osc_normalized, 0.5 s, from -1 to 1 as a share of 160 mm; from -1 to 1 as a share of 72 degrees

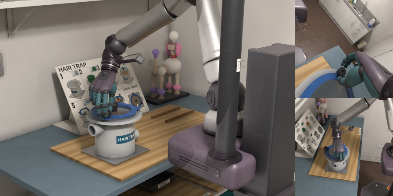R 440 158 199, 1 1 -100, -47 89 0, 36, tips 15 21 124, 24 71 125, 7 72 126, -10 40 66, -21 39 59. Base. Camera -712 1014 685, 71 -64 -29, -67 -74 0

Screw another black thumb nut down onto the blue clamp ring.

[-0.002, -0.007, 0.000, -0.005, -0.001, 0.790, 0.27, 0.000, 0.000, 0.000, 0.000, 0.000, 0.000, 0.000, 0.000, 0.000, 0.000, 0.000, 0.000, 0.000, 0.000, 0.000, 0.000, 0.000, 0.000]
